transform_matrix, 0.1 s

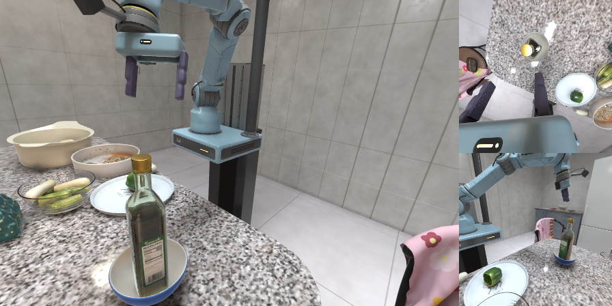R 586 400 405, 26 21 -94, 60 -80 -1, 72. Base. Camera 760 769 436, -71 -61 -34, -67 74 6
matrix: 0.757 0.601 0.257 0.586 0.563 -0.799 0.210 0.400 0.331 -0.015 -0.943 0.405; gripper: 0.072
base: 0.000 0.000 0.000

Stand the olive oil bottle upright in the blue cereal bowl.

done
